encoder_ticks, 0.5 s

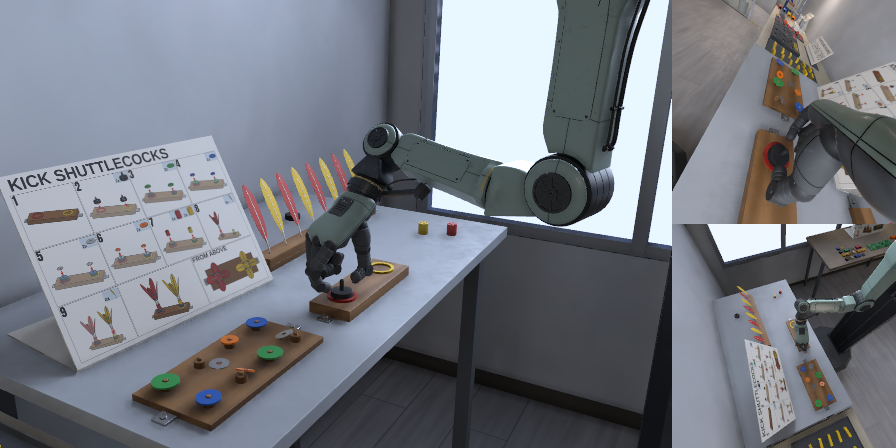R joints 16 -5 102 37 -93 -83, 439 28 876, 1 1 -100, 34 94 1, 30, tips 22 22 129, 22 90 130, 8 52 89, -13 48 79. Torso joints 793. Base. Camera -72 964 1344, 46 -83 -31, -87 -49 1
2231,1994,3209,2473,988,1109,30,22,22,129,22,90,130,8,52,89,-13,48,79,793,0,0,2048

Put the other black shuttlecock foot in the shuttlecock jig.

2231,2017,3362,2491,849,1219,30,22,22,129,22,91,130,8,52,90,-13,48,79,793,0,0,2048
